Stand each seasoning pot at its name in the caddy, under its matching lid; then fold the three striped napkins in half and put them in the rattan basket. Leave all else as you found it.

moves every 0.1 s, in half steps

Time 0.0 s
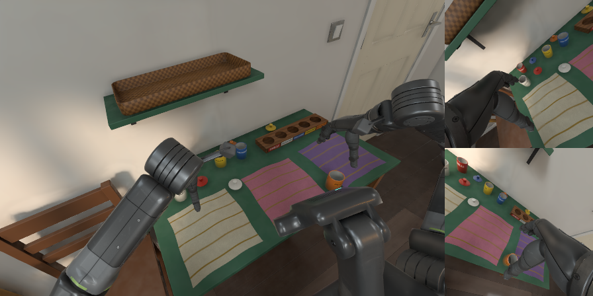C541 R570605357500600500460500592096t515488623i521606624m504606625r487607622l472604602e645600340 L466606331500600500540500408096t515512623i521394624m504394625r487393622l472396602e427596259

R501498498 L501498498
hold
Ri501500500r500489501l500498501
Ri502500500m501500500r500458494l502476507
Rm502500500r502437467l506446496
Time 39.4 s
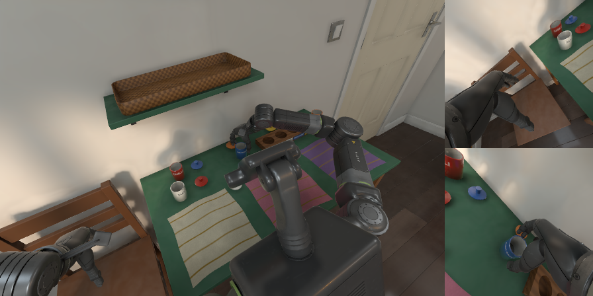C541 R505652422500600500431500572070t515505625i524592626m506589625r490540566l479539559e599624397 L408624298500600500548500412096t515512623i521394624m504394625r487393622l472396602e408634225

R503516499500500500500t500499500i500501500m500499500r499500500l500499500
Rt500504500i500498500m500497500r500500499l500500499
Rt500497500i500498500m500502500r500500501l500500501
hold
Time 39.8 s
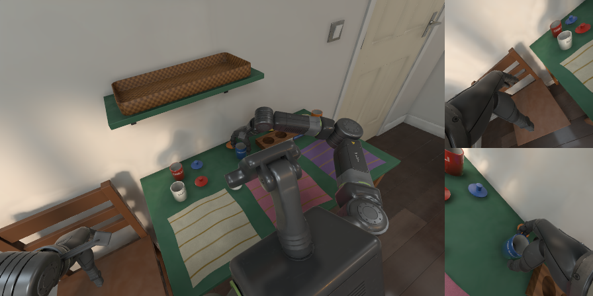C541 R505654422500600500431500572066t515507625i523589626m506587625r490540566l479539559e599625397 L408624298500600500548500412096t515512623i521394624m504394625r487393622l472396602e408634225

hold
Rt500503500i500497500m500495500
Ri500496500m500495500
Rm500495500
Rt500503500i500496500m500495500
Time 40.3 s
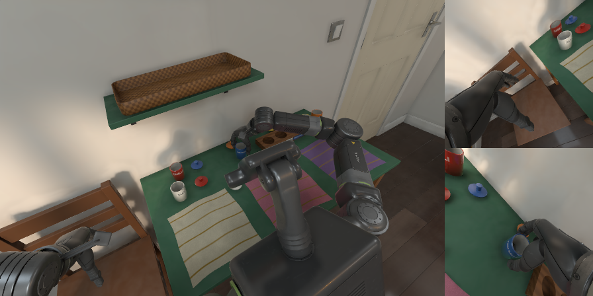C541 R505654422500600500431500572061t515509625i523585626m506583625r490540566l479539560e599625397 L408624298500600500548500412096t515512623i521394624m504394625r487393622l472396602e408634225

Rt500503500i500496500m500495500
Rt500503500i500496500m500501500
Rt500503500i500496500m500502500
Rt500504500i500495500
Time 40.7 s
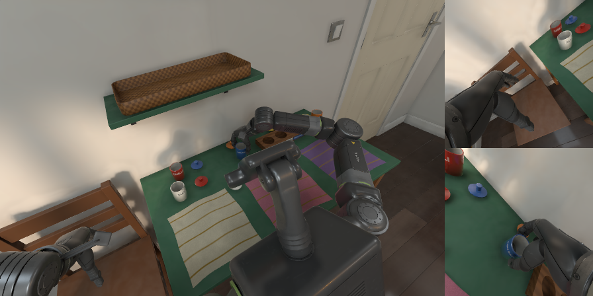C541 R505654422500600500431500572055t515512625i523581626m506582625r490540566l479539560e599625397 L408624298500600500548500412096t515512623i521394624m504394625r487393622l472396602e408634225

Rt500504500i500500499
Rt500504500i500501500
Rt500501500i500498500m500499500
Rt500507499i500493500m500495500r500500498l500500498
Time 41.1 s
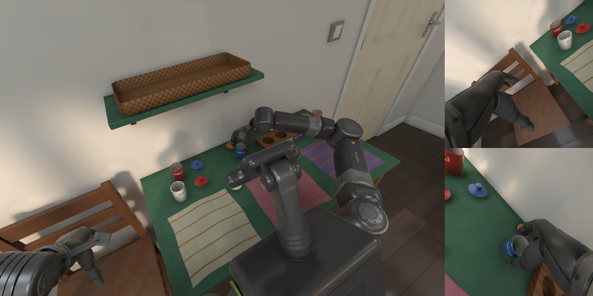C541 R505654422500600500431500572051t515515625i524581626m506583625r490540566l479539560e599625397 L408624298500600500548500412096t515512623i521394624m504394625r487393622l472396602e408634225

Rt501514498i499490499m500492499r500500497l501500497
Rt501516497r500500497
Rt501518496i499489498m500492498r500500497l501501497
Rr500500497
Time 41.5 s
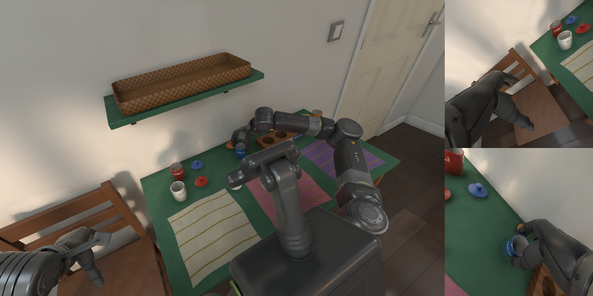C541 R505654422500600500431500572047t515517624i524579626m506580625r490540563l479539556e599625397 L408624298500600500548500412096t515512623i521394624m504394625r487393622l472396602e408634225

Rt501517497m500492498r500500497l500500498
Rr500500497l500500498
hold
Rr500501497l500501498
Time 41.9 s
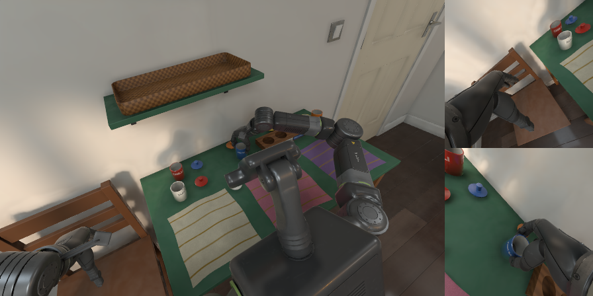C541 R505654422500600500431500572047t515517624i524578625m506579625r490540559l479540553e599625397 L408624298500600500548500412096t515512623i521394624m504394625r487393622l472396602e408634225

R503486499
R503474499
R504454501t502518497r499501499l500501499e490476498
R509444504e495472496
